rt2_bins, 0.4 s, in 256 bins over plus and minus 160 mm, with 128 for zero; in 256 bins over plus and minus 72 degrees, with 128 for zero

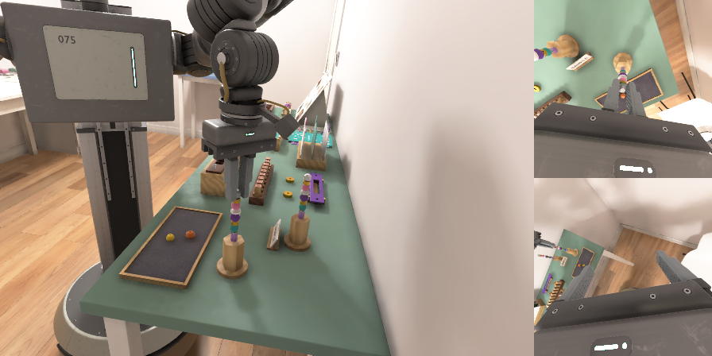R 415 -338 340, 63 29 -72, 14 -95 -27, 110. L 615 210 168, 0 0 -100, 26 -97 0, 14. Base. Camera 1043 57 407, -82 39 -42, 39 91 9

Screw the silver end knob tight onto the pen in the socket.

0 128 128 128 128 128 128 0 128 127 129 128 128 38 255 128 128 128
